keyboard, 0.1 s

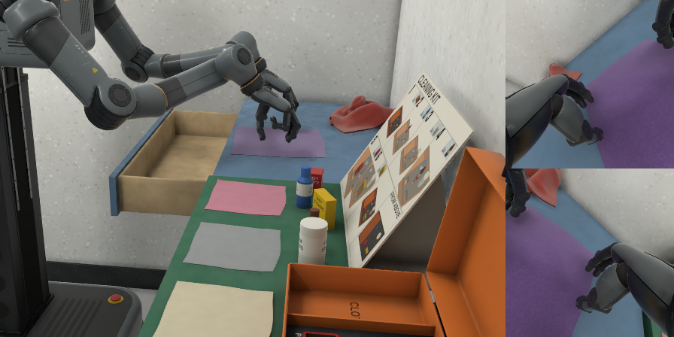R 75 486 1512, 2 100 0, 100 -2 -3, 50, tips 17 13 124, 27 80 125, 6 81 124, -13 40 67. L 84 488 1707, 2 100 0, -100 2 3, 51, tips 17 -13 123, 27 -81 125, 6 -81 124, -13 -41 67. Base. Camera 1336, 1 36 93, 100 -3 0

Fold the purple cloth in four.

R> d2 f10 ring 0 0 2 L> d1 f10 q1
